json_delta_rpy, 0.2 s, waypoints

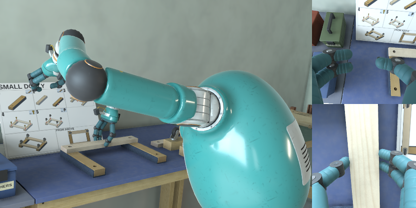R 576 -99 49, 11 25 -96, 92 -39 1, 46, tips 0 -31 145, 12 31 146, -12 31 146. L 593 245 311, 65 -26 -71, -37 -93 0, 34, tips 0 26 130, 12 -25 131, -12 -24 130. Base. Camera -272 1210 535, 42 -89 -19, -89 -44 9

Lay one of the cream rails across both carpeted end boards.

{"right": {"position": {"x": -0.1, "y": -0.3, "z": -0.8}, "rotation": {"roll": 0.0, "pitch": 0.2, "yaw": 0.0}, "grip": 0.41, "thumb": {"thumb_x": 0.0, "thumb_y": -3.5, "thumb_z": 0.0}, "index": {"index_x": 0.0, "index_y": 4.5, "index_z": 0.0}, "middle": {"middle_x": 0.0, "middle_y": 4.5, "middle_z": 0.0}}, "left": {"position": {"x": 0.1, "y": -0.1, "z": 0.0}, "thumb": {"thumb_x": 0.0, "thumb_y": -1.0, "thumb_z": -0.1}, "index": {"index_x": 0.0, "index_y": 0.0, "index_z": 0.3}, "middle": {"middle_x": 0.0, "middle_y": -0.3, "middle_z": 0.1}}}
